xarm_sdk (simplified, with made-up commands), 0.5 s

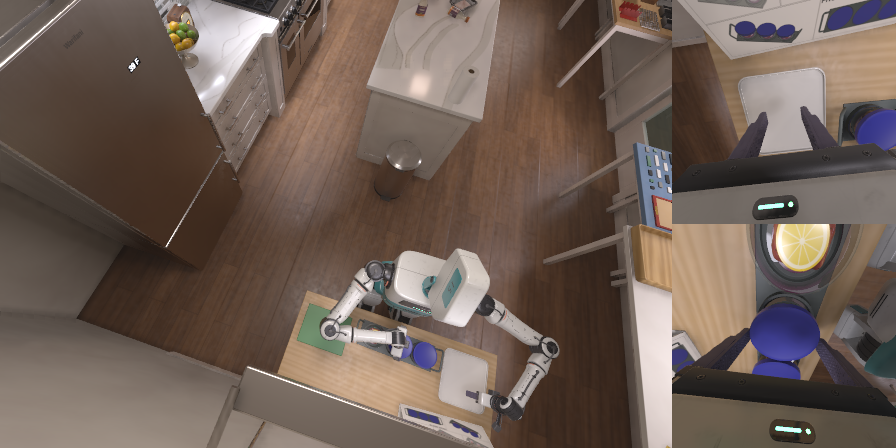R 291 29 149, 2 35 -94, -100 5 0, 124. L 410 398 213, -1 0 -100, -1 -100 0, 62. Base. Camera 397 -417 1704, -38 -4 -92, -28 96 8
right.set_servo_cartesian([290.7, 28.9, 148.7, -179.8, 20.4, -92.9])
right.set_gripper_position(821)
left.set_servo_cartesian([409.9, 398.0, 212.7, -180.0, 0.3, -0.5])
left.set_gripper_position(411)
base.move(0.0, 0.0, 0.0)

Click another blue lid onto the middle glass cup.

right.set_servo_cartesian([290.0, 28.4, 143.2, -180.0, 20.2, -92.9])
right.set_gripper_position(684)
left.set_servo_cartesian([409.9, 398.2, 212.3, -180.0, 0.3, -0.5])
